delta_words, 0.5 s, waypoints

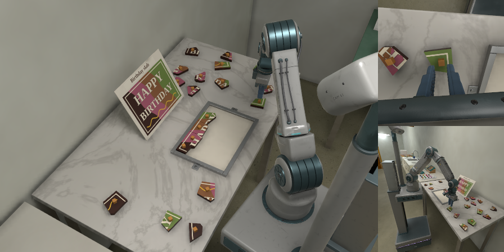R 295 1059 1174, 0 100 -1, -35 -1 -94, 19. Base. Camera 1124, 0 73 68, 100 0 0

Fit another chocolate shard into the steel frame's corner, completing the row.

R left 1 down 36 near 2 tipaway 1 B500500500
